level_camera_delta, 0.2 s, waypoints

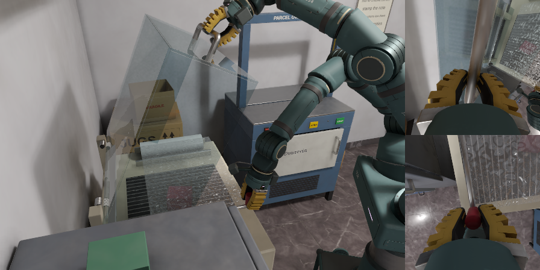R 136 619 683, -25 97 -6, -25 0 97, 22. L 23 158 838, -79 57 -22, 55 82 15, 19. Camera 1642, -1 49 87, 100 1 0

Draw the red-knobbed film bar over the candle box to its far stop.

R502502494499500501525 L501500498501500500481
